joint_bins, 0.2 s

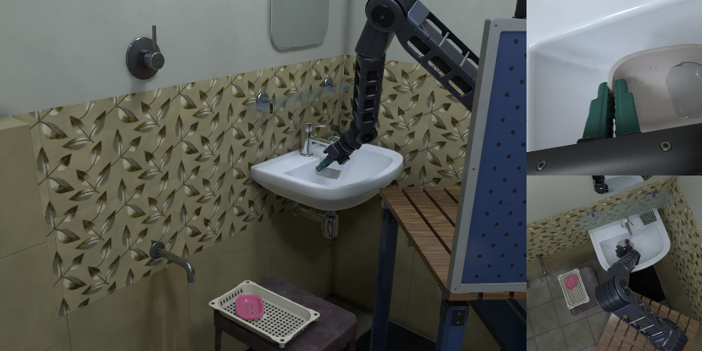R joints -82 45 -40 130 -41 -42 61, 558 434 820, 32 59 -74, 75 -64 -19, 5. Camera -1311 746 1501, 93 -5 -35, -5 -100 1

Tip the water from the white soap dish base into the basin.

154 133 136 120 93 94 153 12
